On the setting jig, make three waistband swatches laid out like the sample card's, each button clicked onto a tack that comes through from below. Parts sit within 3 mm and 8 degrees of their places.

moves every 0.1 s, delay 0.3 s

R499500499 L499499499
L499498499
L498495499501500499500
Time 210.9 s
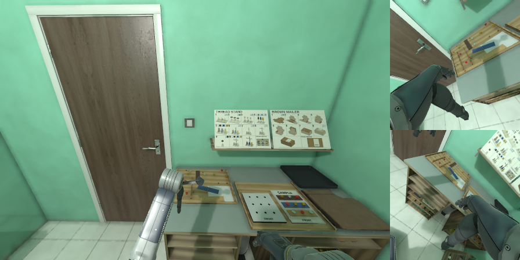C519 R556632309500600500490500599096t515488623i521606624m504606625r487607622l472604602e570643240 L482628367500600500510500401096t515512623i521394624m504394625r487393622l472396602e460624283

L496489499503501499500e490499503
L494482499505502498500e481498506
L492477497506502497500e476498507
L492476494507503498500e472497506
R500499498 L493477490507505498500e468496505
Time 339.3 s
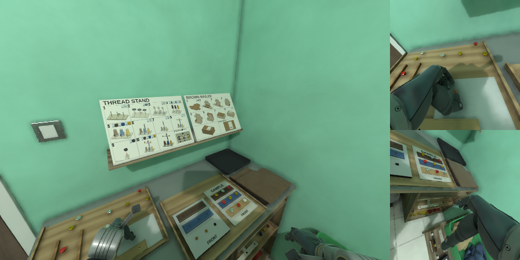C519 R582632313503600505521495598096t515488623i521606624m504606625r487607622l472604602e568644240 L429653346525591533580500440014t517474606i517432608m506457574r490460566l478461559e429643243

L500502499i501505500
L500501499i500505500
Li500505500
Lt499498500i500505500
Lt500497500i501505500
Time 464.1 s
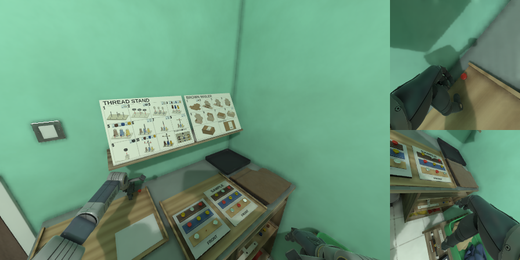C519 R582632312503600505521494598096t515488623i521606624m504606625r487607622l472604602e568644239 L408654398501600500529500404016t517475606i517431608m507456574r490460566l478461559e417600294

hold
hold
hold
L501499498
hold
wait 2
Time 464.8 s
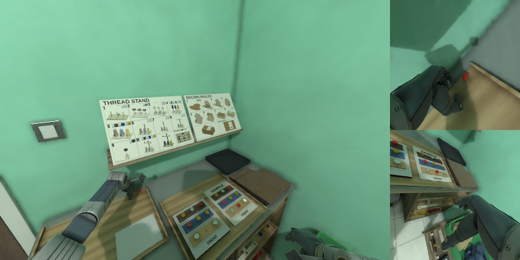C519 R582632312503600505521495598096t515488623i521606624m504606625r487607622l472604602e568644239 L407654398500600500530500405016t517475606i517431608m507456574r490460566l478461559e417600294

L501499499 B503497500
B510489500
B517480500
B519479500
B513486500
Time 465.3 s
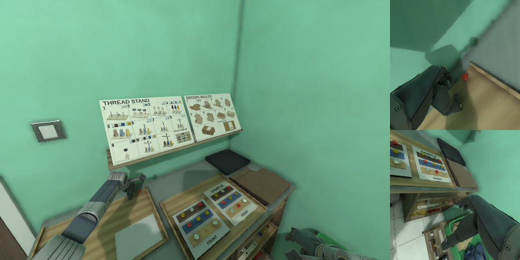C519 R583632313504600505521494598096t515488623i521606624m504606625r487607622l472604602e568644239 L408654399500600500530500405016t517475606i517431608m507456574r490460566l478461559e417600295

hold
hold
hold
hold
hold
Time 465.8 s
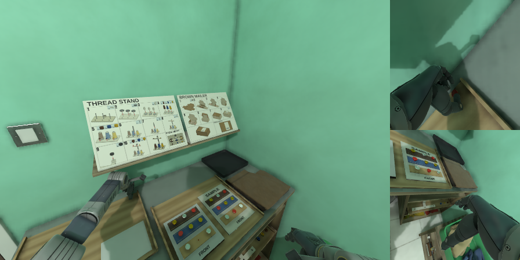C520 R582632311503600504520495598096t515488623i521606624m504606625r487607622l472604602e567643238 L407654397500600500530500405016t517475606i517431608m507456574r490460566l478461559e415600293

hold
hold
hold
hold
hold
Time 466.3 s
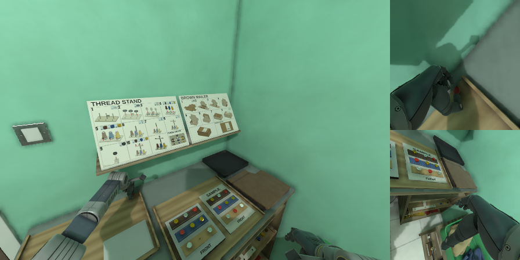C519 R582632312503600505521495598096t515488623i521606624m504606625r487607622l472604602e568644239 L408654398500600500530500405016t517475606i517431608m507456574r490460566l478461559e416600294

L500503498
L499507497
L499508497
L500506498t501496500i501505500
L501504498t501495500
